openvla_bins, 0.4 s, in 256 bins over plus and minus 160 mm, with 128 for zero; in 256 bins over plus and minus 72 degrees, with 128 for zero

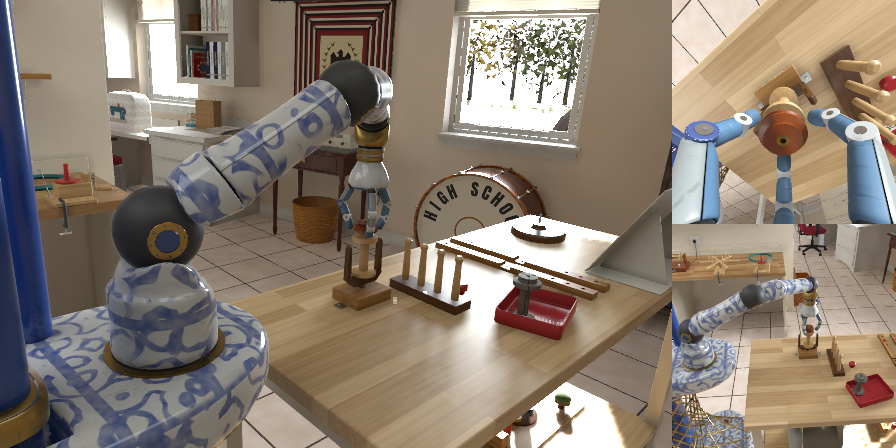R 68 4 1169, -4 96 29, 92 15 -36, 61, tips 0 -39 147, 34 19 147, -33 19 147. Base. Camera 518, 4 -96 -29

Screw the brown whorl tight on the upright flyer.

128 128 127 128 131 129 64 128 138 124 114 121 122 141 120 122 128 128 128
